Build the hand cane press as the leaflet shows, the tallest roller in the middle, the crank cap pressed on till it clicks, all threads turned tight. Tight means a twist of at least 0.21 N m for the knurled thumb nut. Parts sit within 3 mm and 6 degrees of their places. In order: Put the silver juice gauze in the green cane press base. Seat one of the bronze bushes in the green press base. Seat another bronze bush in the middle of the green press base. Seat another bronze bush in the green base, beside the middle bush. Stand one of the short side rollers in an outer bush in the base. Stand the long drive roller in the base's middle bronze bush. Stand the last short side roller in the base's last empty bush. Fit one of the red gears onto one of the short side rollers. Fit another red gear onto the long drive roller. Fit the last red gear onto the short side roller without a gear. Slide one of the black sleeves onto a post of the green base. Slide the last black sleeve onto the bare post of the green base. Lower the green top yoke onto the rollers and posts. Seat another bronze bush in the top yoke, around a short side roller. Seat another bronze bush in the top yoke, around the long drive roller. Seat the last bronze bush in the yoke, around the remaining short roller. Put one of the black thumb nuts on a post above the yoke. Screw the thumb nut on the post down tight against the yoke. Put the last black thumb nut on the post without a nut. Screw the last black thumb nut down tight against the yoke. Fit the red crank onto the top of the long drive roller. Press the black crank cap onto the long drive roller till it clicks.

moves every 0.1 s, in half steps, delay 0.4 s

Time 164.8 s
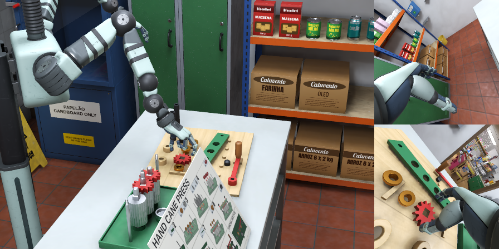C528 R487738655501600499592499462069t512498604i520580605m505580605r492534555e437634696 L436690812499600500407500464080t513510603i518411604m503411605r489410602e351628822

R499534498
R499522498
hold
hold
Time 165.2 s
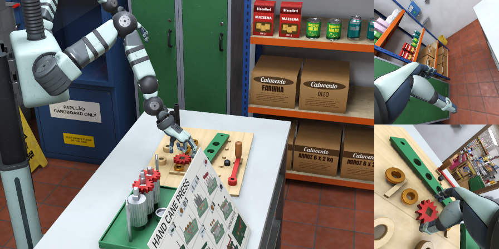C528 R487742656500600500593500463069t512498604i520580605m505580605r492534555e439634694 L436690813499600500407499464080t513510603i518411604m503411605r489410602e350628822

hold
R499500498t501505500i500495500m500496500
Rt501507500i500494500m500494500
Ri500494500
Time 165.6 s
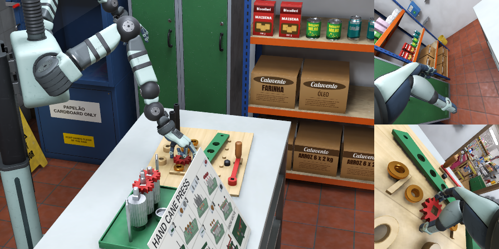C528 R487746656500600500593500463069t512498604i520580605m505580605r492534555e441638692 L436690813499600500407499464080t513510603i518411604m503411605r489410602e350628822

Rt500506500i500494500m500495500
Rt500506500i500494500m500495500
Rt500506500i500494500m500495500
Rt500505500i500494500m500495500
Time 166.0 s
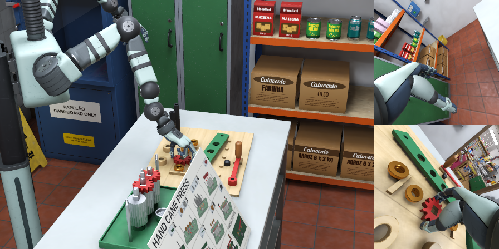C528 R487746656500600500593500463060t513503604i520575605m505576605r492534555e442638692 L436690812499600500407500464080t513510603i518411604m503411605r489410602e350628822

Rt500500501i500495500m500495500
Ri500495500
Ri500501500m500495500
Rt500499499i500501500m500495500
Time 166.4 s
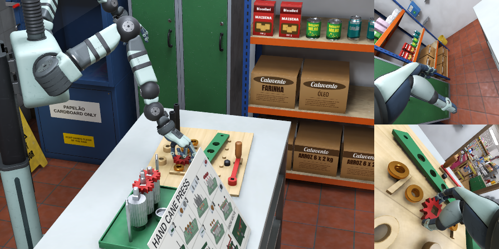C528 R487746656500600500593500463049t513508604i520569605m505571605r492534555e442638692 L436690813499600500407500464080t513510603i518411604m503411605r489410602e350628822

Rt500498499m500498500
Rt500506500i499495500m500498500
Rt501516499i499491499m500495499r500500498
Rt501523498i499488499m500490498
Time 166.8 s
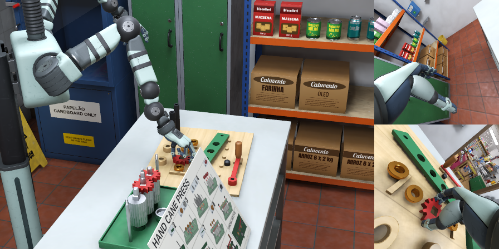C528 R487746656500600500593500463048t513507605i520567605m505568605r492534555e441638692 L436690812499600500407499464080t513510603i518411604m503411605r489410602e350628822

Rt501520497m500490497r500500497
Rt501522497i499488498m500487497
Rt501522496i499487498m500487497r500500498
Rr500500498
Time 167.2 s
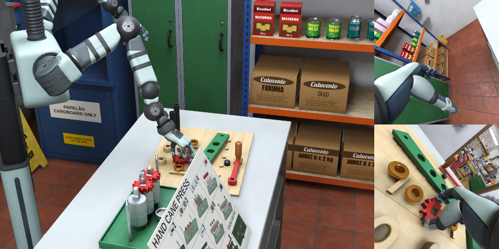C528 R487746656500600500593500463044t513509605i520564605m505567605r492534554e441638692 L436690813499600500407500464080t513510603i518411604m503411605r489410602e350628822

Rr500500498
hold
R495482494r500500498
R493454485
R489430466
R480422445t502523496r500501498
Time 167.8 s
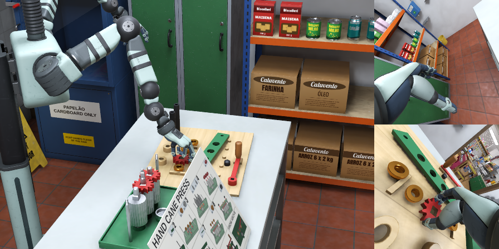C528 R487746656500600500593500463041t512510605i520562606m505564605r492534550e441638692 L436690812499600500407500464080t513510603i518411604m503411605r489410602e350628822

R473422430500502500500
R471424424
R473426422
R474426424r499501499
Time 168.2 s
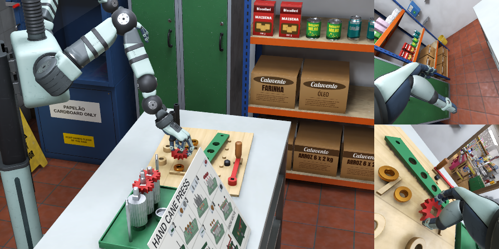C528 R485736651500600500593500463041t512510605i520562606m506564605r492534549e439631690 L437690813499600500407499464080t513510603i518411604m503411605r489410602e350628822

R474426424
R473424425500502500500
R473424425e456460456
R474424424e457466460
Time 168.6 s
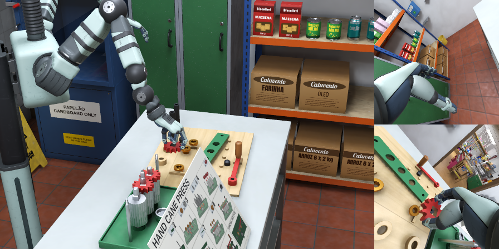C528 R480720635500600499592500462041t513510605i520562606m506564605r492535547e433617677 L436690812499600500407499464080t513510603i518411604m503411605r489410602e350628822

R474426424e459472463
R471426424500502500500e470484478
R473426425e486492488
R473426425e491496485
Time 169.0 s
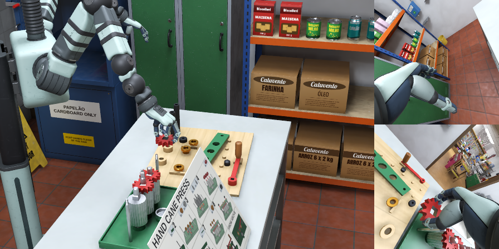C528 R474704619500600500592500461041t513510605i520562606m506564605r491536546e423606665 L436690812499600500407500464080t513510603i518411604m503411605r489410602e350628822

R473428425e493498475
R471430424500502500500e495500471
R473434422e500504464
R472438421e504508456
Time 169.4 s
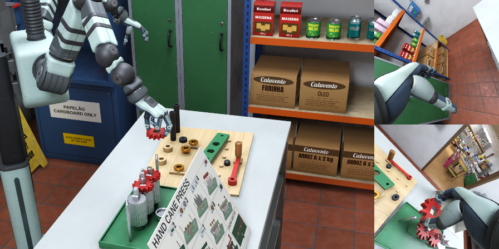C528 R469689603500600500592500460041t513510605i520562606m506564605r491536546e416602659 L436690812499600500407500464080t513510603i518411604m503411605r489410602e351628822

R471444419e500508447
R469452418500502500500e495510438
R468474419e499516433
R471506424500502500500e508526431
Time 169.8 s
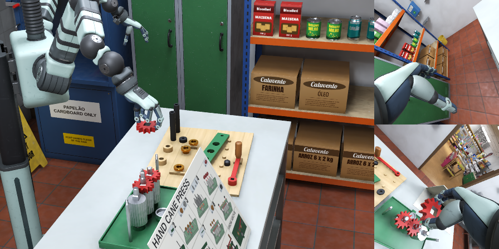C528 R463674587500600500591500460041t513510605i520562606m506564605r491536546e415601653 L436690812499600500407499464080t513510603i518411604m503411605r489410602e351628822

R476540440e519532443
R485566464
R493580485
R498584497
